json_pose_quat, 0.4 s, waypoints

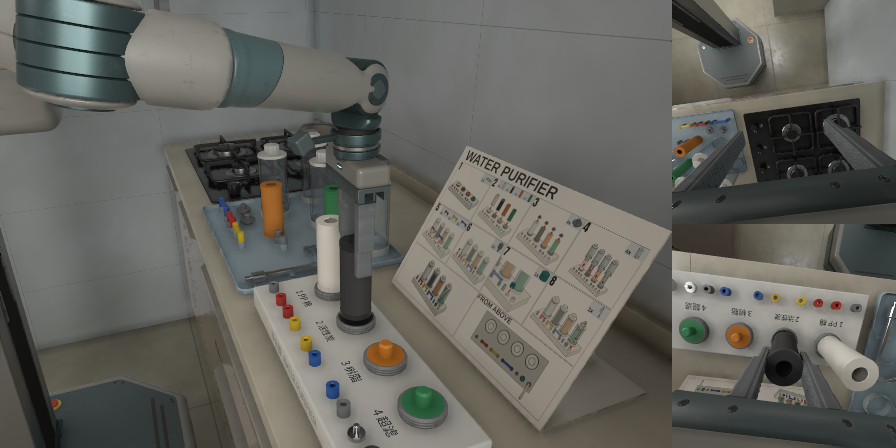R 530 -538 160, 0 0 -100, 3 100 0, 47. L 381 414 452, 0 0 -100, 0 100 0, 128. Base. Camera 239 -1180 532, 34 85 -40, 93 -38 -1
{"right": {"position": [0.530, -0.538, 0.160], "rotation": [0.002, 0.016, 1.000, 0.000], "gripper": 0.047}, "left": {"position": [0.381, 0.414, 0.452], "rotation": [0.001, 0.001, -1.000, 0.000], "gripper": 0.128}, "base": [0.000, 0.000, 0.000]}

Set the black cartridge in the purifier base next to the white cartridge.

{"right": {"position": [0.530, -0.538, 0.151], "gripper": 0.042}, "left": {"rotation": [0.000, 0.001, -1.000, 0.000]}}
